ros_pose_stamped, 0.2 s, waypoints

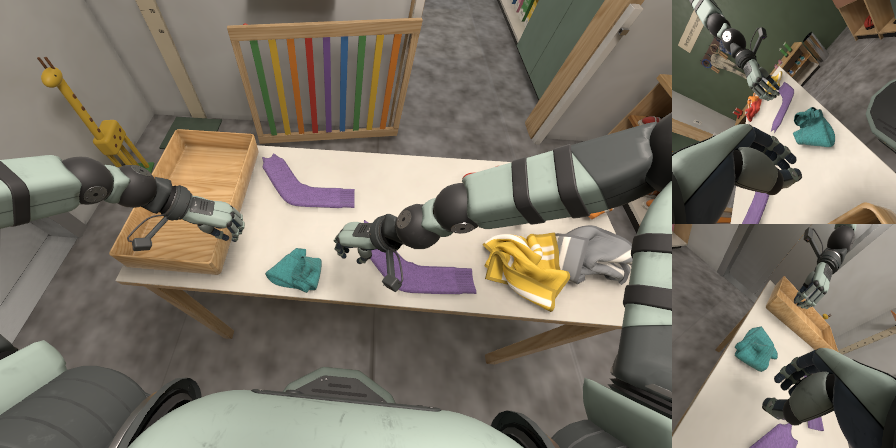R 400 -3 112, 0 1 -100, 37 93 1, 22, tips 13 22 105, 18 56 106, 3 57 105, -10 57 102. L 418 262 125, 3 -9 -100, -16 98 -9, 6, tips 12 -30 105, 18 -48 105, 3 -48 105, -11 -49 102. Base. Head 5 58. Camera 123 8 687, 52 5 -85, 9 -100 0
right_pose: {position: {x: 0.4005, y: -0.0025, z: 0.1123}, orientation: {x: -0.191, y: -0.982, z: -0.006, w: 0.002}}
right_gripper: {position: 0.0217}
right_thumb: {thumb_x: 0.0128, thumb_y: 0.0223, thumb_z: 0.1048}
right_index: {index_x: 0.0175, index_y: 0.0565, index_z: 0.1055}
right_middle: {middle_x: 0.0033, middle_y: 0.0568, middle_z: 0.1051}
right_ring: {ring_x: -0.0104, ring_y: 0.0573, ring_z: 0.1020}
left_pose: {position: {x: 0.4179, y: 0.2615, z: 0.1249}, orientation: {x: -0.080, y: 0.996, z: -0.045, w: 0.011}}
left_gripper: {position: 0.0056}
left_thumb: {thumb_x: 0.0125, thumb_y: -0.0300, thumb_z: 0.1045}
left_index: {index_x: 0.0176, index_y: -0.0482, index_z: 0.1053}
left_middle: {middle_x: 0.0032, middle_y: -0.0482, middle_z: 0.1053}
left_ring: {ring_x: -0.0107, ring_y: -0.0485, ring_z: 0.1023}
base: {forward: 0.0000, left: 0.0000, turn_left: 0.000}
head: {pan: 0.089, tilt: 1.014}

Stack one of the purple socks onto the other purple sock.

right_pose: {position: {x: 0.4021, y: -0.0220, z: 0.1137}, orientation: {x: -0.215, y: -0.977, z: -0.006, w: 0.002}}
right_gripper: {position: 0.0218}
right_thumb: {thumb_x: 0.0129, thumb_y: 0.0221, thumb_z: 0.1048}
right_index: {index_x: 0.0175, index_y: 0.0561, index_z: 0.1055}
right_middle: {middle_x: 0.0033, middle_y: 0.0571, middle_z: 0.1051}
left_pose: {position: {x: 0.4178, y: 0.2616, z: 0.1249}, orientation: {x: -0.080, y: 0.996, z: -0.045, w: 0.011}}
left_gripper: {position: 0.0060}
left_thumb: {thumb_x: 0.0122, thumb_y: -0.0293, thumb_z: 0.1042}
left_index: {index_x: 0.0181, index_y: -0.0481, index_z: 0.1051}
left_middle: {middle_x: 0.0032, middle_y: -0.0488, middle_z: 0.1046}
base: {forward: -0.0001, left: 0.0001, turn_left: 0.000}
